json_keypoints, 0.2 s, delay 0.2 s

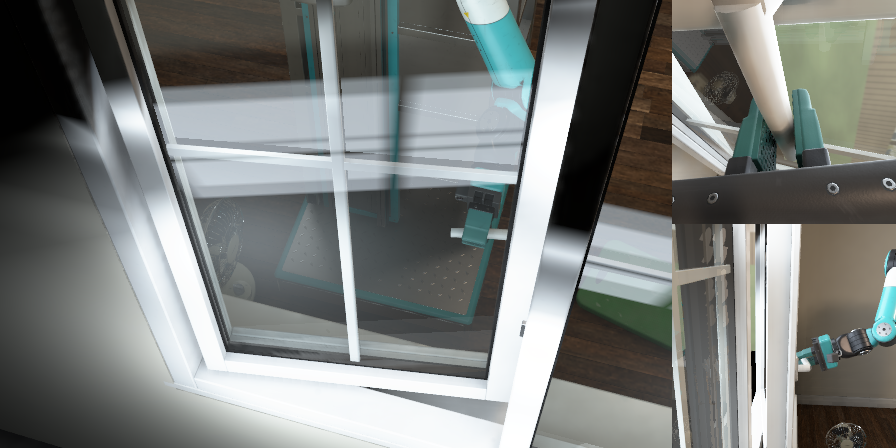R 697 313 1113, 94 -1 -34, 34 3 94, 17. Camera 1586 434 2474, -52 -21 -83, -30 95 -5
{"arm": {"points": [583.8, 313.6, 1153.9, 690.2, 312.4, 1095.4, 702.8, 313.4, 1130.0]}}

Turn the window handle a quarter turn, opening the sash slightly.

{"arm": {"points": [561.9, 301.4, 1157.0, 671.5, 303.8, 1107.0, 678.3, 305.3, 1126.2]}}
